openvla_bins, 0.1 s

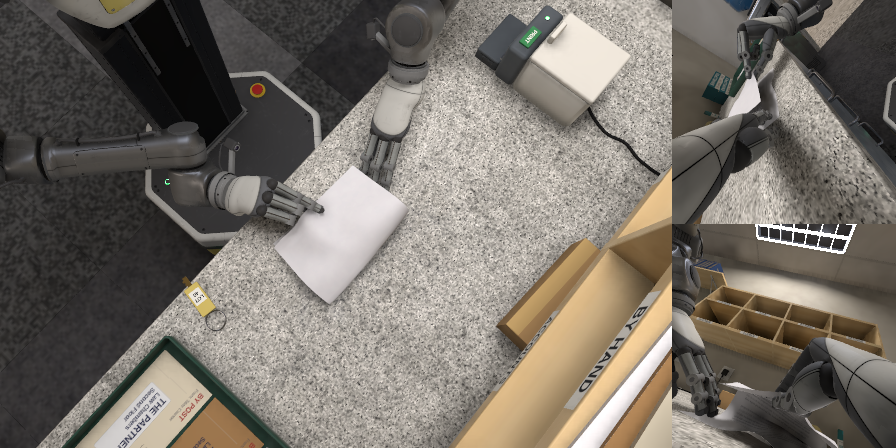R -35 -25 919, 92 32 22, 23 0 -97, 0, tips 17 40 136, 18 54 135, 7 48 68, -12 47 60. L 116 -155 1021, 30 32 90, 49 -86 14, 40, tips 30 -104 101, 29 -156 103, 5 -166 110, -19 -156 105. Camera 953, -1 -23 -97

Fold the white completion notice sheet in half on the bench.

130 127 128 128 129 134 0 128 128 128 128 128 128 128 128 128 128 128 128 128 128 128 128 128 128 97 128 128 128 128 128 128 128 128 128 128 128 128
